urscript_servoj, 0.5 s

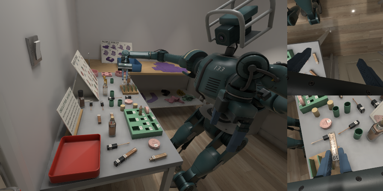R joints 74 76 -77 64 129 -89 86, 451 -475 918, 11 65 -75, 98 -18 0, 17. L joints 122 81 -96 127 110 -107 29, 310 330 1037, 0 0 -100, 34 94 0, 110. Torso joints 340. Base. Camera 669 585 1305, -31 -85 -43, -95 29 11
servoj([1.2929, 1.3313, -1.3402, 1.1162, 2.2537, -1.5555, 1.4983]) # right
rq_move(216) # right
servoj([2.1297, 1.4160, -1.6696, 2.2173, 1.9248, -1.8739, 0.5033]) # left
rq_move(0) # left
set_torso([0.340])
set_base([0.000, 0.000, 0.0000])

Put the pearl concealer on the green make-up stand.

servoj([1.3864, 1.3367, -1.3030, 1.4769, 2.0242, -1.5558, 1.6389]) # right
rq_move(227) # right
